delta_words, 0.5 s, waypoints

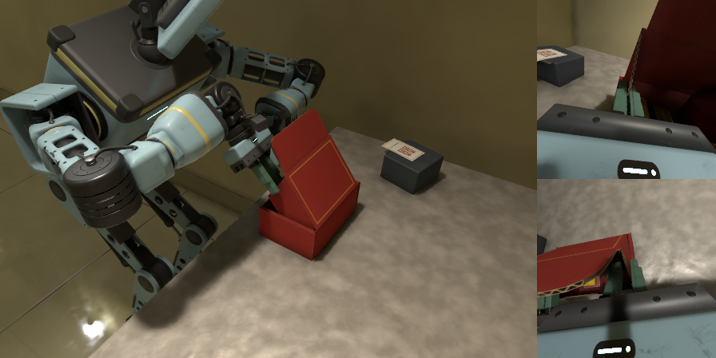R 19 569 723, 57 74 -35, -53 0 -85, 16. L 137 616 874, 83 6 -55, -55 -3 -83, 2. Base. Camera 727, 0 61 79, 100 0 0

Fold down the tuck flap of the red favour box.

R left 10 up 70 near 50 tipnear 6 ccw 36 tipleft 9 open 18 L right 1 down 4 near 1 tipaway 1 tipleft 1 close 2 B501500500
